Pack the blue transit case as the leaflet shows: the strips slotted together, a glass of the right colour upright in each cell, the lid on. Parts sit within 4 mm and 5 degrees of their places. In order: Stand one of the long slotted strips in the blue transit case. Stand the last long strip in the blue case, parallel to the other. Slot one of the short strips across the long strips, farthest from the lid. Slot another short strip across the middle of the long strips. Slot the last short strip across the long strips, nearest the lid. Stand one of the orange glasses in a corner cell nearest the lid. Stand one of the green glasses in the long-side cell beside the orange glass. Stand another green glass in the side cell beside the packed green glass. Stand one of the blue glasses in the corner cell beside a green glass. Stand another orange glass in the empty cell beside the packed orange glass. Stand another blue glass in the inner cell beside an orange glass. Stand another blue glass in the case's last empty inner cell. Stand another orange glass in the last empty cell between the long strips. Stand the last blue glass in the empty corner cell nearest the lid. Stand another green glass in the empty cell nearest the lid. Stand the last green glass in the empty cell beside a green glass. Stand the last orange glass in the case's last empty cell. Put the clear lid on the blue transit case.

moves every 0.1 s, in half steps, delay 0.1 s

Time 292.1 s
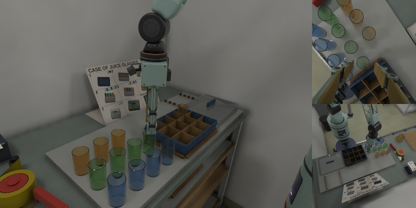C524 R500590421500600501490499600077e567409402

R500508500
hold
R500500500
hold
hold
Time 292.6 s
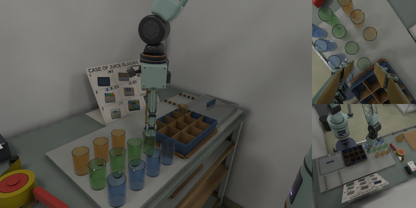C524 R500591421500600500490500600077e566410402

R500508500
R500516500
R498530501
R498536501
R500536500
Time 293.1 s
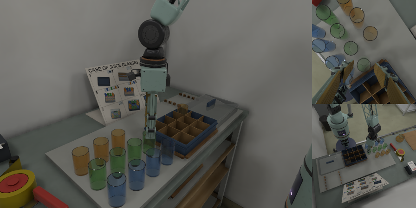C524 R500596421500600500490500600076e564412403

R500526500
R502514499500500500500
R500508500
hold
hold
